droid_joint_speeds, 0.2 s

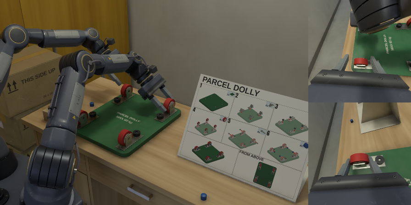R joints -36 69 -46 54 -25 75 -65, 638 -201 811, 11 -72 -68, -98 1 -17, 54. L joints 0 52 14 57 16 63 85, 643 23 865, 11 -72 -68, -99 2 -17, 66. Torso joints 336. Base. Camera -411 -912 1550, 70 52 -50, 59 -81 -2

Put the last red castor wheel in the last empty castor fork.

[0.01, 0.02, 0.01, -0.01, 0.00, -0.01, 0.01, 0.60, 0.00, 0.00, 0.00, 0.00, 0.00, 0.00, 0.00, 0.40, 0.000, 0.000, 0.000, 0.00]
